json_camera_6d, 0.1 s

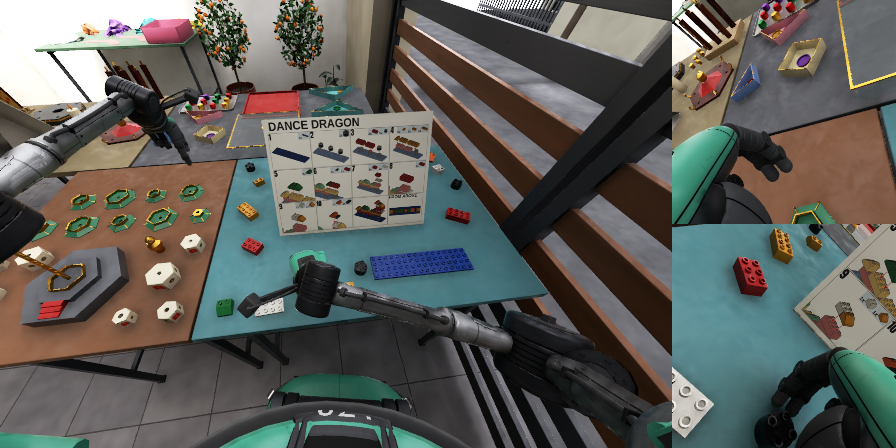R -71 142 527, 1 64 77, -33 -73 60, 37, tips 15 20 125, 23 72 126, 6 72 125, -10 40 66, -21 39 60. L -442 -205 657, 2 63 78, 54 65 -54, 59, tips 15 -10 125, 23 -84 125, 6 -84 125, -10 -40 66, -21 -39 60. Base. Head 3 44. Camera 1299, -1 -63 -77
{"right": {"position": [-0.071, 0.142, 0.527], "rotation": [-0.945, 0.258, -0.201, -0.327, -0.727, 0.604], "gripper": 0.037, "thumb": [0.015, 0.020, 0.125], "index": [0.023, 0.072, 0.126], "middle": [0.006, 0.072, 0.125], "ring": [-0.010, 0.040, 0.066], "little": [-0.021, 0.039, 0.060]}, "left": {"position": [-0.442, -0.205, 0.657], "rotation": [0.844, -0.425, 0.327, 0.536, 0.651, -0.538], "gripper": 0.059, "thumb": [0.015, -0.010, 0.125], "index": [0.023, -0.084, 0.125], "middle": [0.006, -0.084, 0.125], "ring": [-0.010, -0.040, 0.066], "little": [-0.021, -0.039, 0.060]}, "base": [0.000, 0.000, 0.000], "head": [0.052, 0.768]}

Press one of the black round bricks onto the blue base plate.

{"right": {"position": [-0.071, 0.142, 0.526], "rotation": [-0.945, 0.258, -0.201, -0.327, -0.727, 0.604], "gripper": 0.029, "thumb": [0.015, 0.024, 0.125], "index": [0.023, 0.067, 0.126], "middle": [0.006, 0.067, 0.125], "ring": [-0.010, 0.040, 0.066], "little": [-0.021, 0.039, 0.060]}, "left": {"position": [-0.442, -0.205, 0.657], "rotation": [0.844, -0.425, 0.327, 0.536, 0.651, -0.538], "gripper": 0.060, "thumb": [0.015, -0.010, 0.124], "index": [0.023, -0.084, 0.125], "middle": [0.006, -0.084, 0.125], "ring": [-0.010, -0.040, 0.065], "little": [-0.021, -0.039, 0.059]}, "base": [0.000, 0.000, 0.000], "head": [0.052, 0.767]}
